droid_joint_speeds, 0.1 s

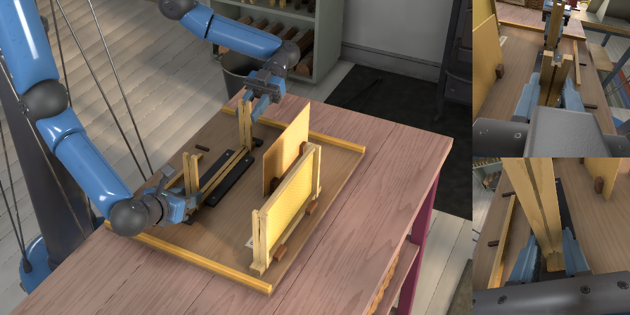R joints 27 6 65 59 -98 64, 432 -183 64, 13 89 -44, 99 -14 1, 31. L joints 11 16 55 69 -102 -114, 469 85 124, -13 -96 -26, -99 14 0, 31. Torso joints 773. Base. Camera 972 -1152 1028, -31 72 -62, 93 37 -3

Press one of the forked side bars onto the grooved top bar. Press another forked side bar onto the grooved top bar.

[-0.01, 0.03, -0.05, 0.00, 0.02, -0.01, 1.00, -0.01, 0.04, -0.08, -0.01, 0.02, -0.02, 1.00, 0.000, 0.000, 0.000, 0.00]
